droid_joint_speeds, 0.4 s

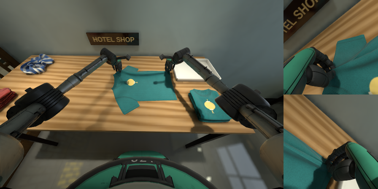R joints 62 23 -51 55 38 -55 24, 700 -197 850, 1 1 -100, 100 3 1, 0, tips 17 49 120, 23 58 125, 4 54 124, -13 53 122, -28 55 109. L joints 63 23 -58 59 34 -57 36, 691 166 852, 2 0 -100, -100 -3 -2, 0, tips 16 -46 121, 21 -59 125, 4 -55 123, -12 -54 122, -28 -56 110. Torso joints 277. Base. Head 0 48. Camera 117 0 1323, 60 0 -80, 0 -100 0

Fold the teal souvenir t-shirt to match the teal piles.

[0.06, 0.11, 0.06, 0.34, -0.09, -0.21, 0.17, 1.00, 0.000, 0.000, 0.000, 0.000, 0.000, 0.000, 0.000, 0.000, 0.000, 0.000, 0.000, 0.000, 0.000, -0.002, 0.000, 0.08, 0.13, 0.09, 0.28, 0.01, -0.16, -0.01, 1.00, 0.000, -0.003, 0.000, 0.000, 0.000, 0.000, 0.000, 0.003, -0.001, 0.000, 0.000, 0.000, 0.000, 0.000, 0.000, 0.000, 0.000, 0.000, 0.000, 0.00, 0.00]
